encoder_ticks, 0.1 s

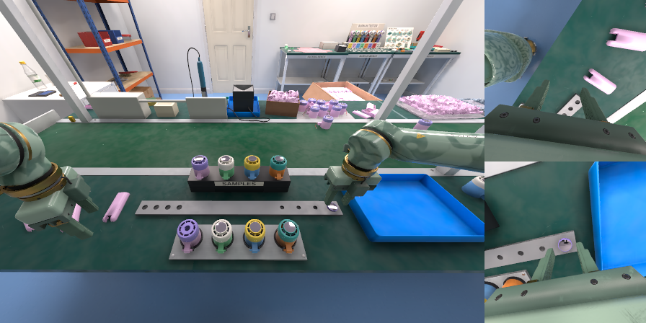R joints 121 55 -115 110 -113 90 -155, 511 -281 46, -2 0 -100, 1 -100 0, 42. L joints 76 80 -53 128 132 -122 -157, 418 358 104, 0 0 -100, 91 42 0, 60. Torso joints 168. Base. Head 0 42. Camera 231 0 456, 74 0 -67, 0 -100 0
3420,2679,745,3299,760,3073,289,42,2914,2961,1450,3510,3549,665,266,60,168,0,0,2048,2049,2526

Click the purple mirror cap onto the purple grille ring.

3416,2678,745,3299,757,3069,293,42,2914,2961,1450,3510,3549,665,266,60,168,0,0,2048,2050,2526
